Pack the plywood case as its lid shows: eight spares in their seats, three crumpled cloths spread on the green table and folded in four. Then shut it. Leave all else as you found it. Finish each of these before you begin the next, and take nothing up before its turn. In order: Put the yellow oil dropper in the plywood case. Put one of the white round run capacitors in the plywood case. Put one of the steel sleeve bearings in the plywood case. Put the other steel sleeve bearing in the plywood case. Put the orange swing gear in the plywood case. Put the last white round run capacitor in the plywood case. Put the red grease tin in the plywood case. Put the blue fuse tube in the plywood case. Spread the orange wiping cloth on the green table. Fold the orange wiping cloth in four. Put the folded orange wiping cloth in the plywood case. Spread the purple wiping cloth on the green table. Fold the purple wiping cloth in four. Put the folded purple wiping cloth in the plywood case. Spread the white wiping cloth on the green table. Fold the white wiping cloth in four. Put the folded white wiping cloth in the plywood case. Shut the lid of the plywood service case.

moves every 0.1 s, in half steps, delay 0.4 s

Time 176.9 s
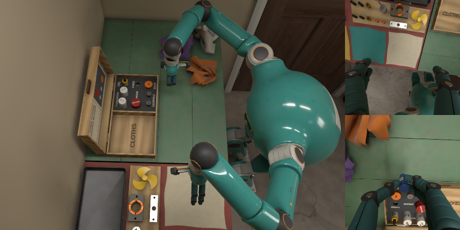C564 R508809444501600500508500400008t500486645i512510646m488514647e544768505 L529756314500600501492499600126t500575645i512426647m488426647e582733276

R424496515t500513494
R426500514
R435518513
R449536510
R469544505
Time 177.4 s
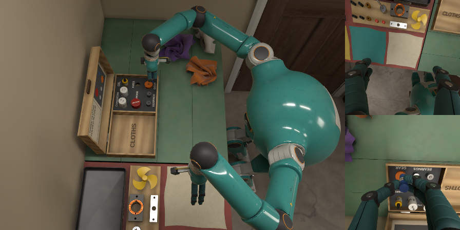C564 R487807447501600500508500400008t500487645i512510646m488513647e537769496 L529756314500600501493499600126t500575645i512426647m488426647e582733276

R489540502t500510495i500493497m500489495
R497524500t500508497i500495498m500490496e500504503
R500508500
hold
Rt500510496
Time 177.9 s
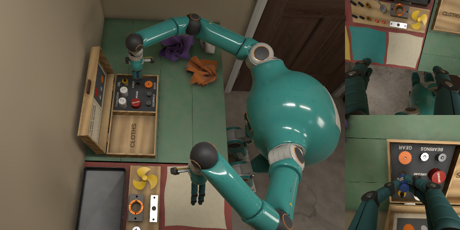C564 R473814450501600500508500400008t500487645i512510646m488514647e533773491 L529756314500600501493499600126t500575645i512426647m488426647e582733276

R500500500
R500504500
R500510500
R497512500
R497512500
R498512499
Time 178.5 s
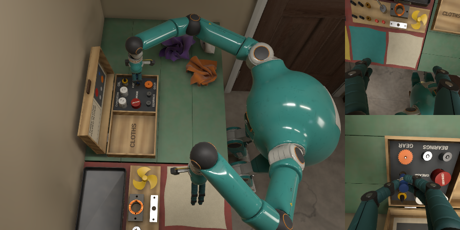C564 R473817450500600500508500400008t500486645i512510646m488513647e534773491 L529756314500600501492499600126t500575645i512426647m488426647e582733275

R500512500
R500512500
R500510500
R500510500
R500512500
